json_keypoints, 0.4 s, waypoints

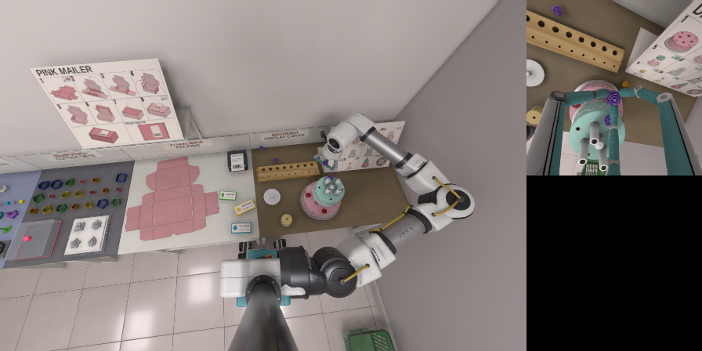R 498 -328 267, 17 -12 -98, -10 -99 10, 20, tips 0 -16 198, 13 8 199, -15 8 199. Base. Camera 48 -11 1112, 42 -1 -91, -3 -100 0
{"arm": {"points": [477.3, -313.2, 384.3, 500.3, -308.1, 265.0, 496.1, -347.5, 269.2], "thumb": [0.0, -16.3, 198.1], "index": [13.0, 7.9, 198.8], "middle": [-15.4, 8.5, 199.0]}, "base": [0.0, 0.0, 0.000]}

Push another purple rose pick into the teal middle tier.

{"arm": {"points": [350.8, -328.9, 438.3, 372.0, -325.6, 319.6, 376.2, -350.2, 322.3], "thumb": [0.0, -3.1, 193.7], "index": [-5.6, -3.5, 191.0], "middle": [4.4, -2.5, 191.1]}}
